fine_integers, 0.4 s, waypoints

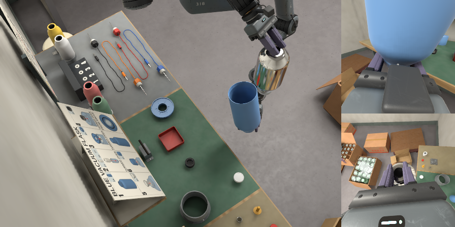R 476 148 661, 55 56 -62, 72 -69 1, 27. L 485 105 102, 94 -34 8, -32 -92 -21, 68. Camera 1210 -149 1627, -48 -6 -88, 5 100 -9
47588,14832,66071,-23526,-10142,-11451,2716,48530,10483,10177,19854,-5706,22270,6820

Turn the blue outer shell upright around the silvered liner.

47951,13631,63220,-22219,-11288,-11227,1600,48288,11753,9872,19787,-3983,19860,5900
